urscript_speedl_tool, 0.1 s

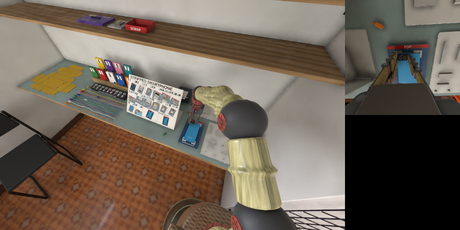R 152 769 533, 0 100 0, 92 0 -39, 32. Camera 1613, 0 79 61, 100 0 0

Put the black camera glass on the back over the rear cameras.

speedl(in_tool([0.000, 0.000, 0.000, 0.00, 0.00, 0.00]), a=5)
rq_move(164)
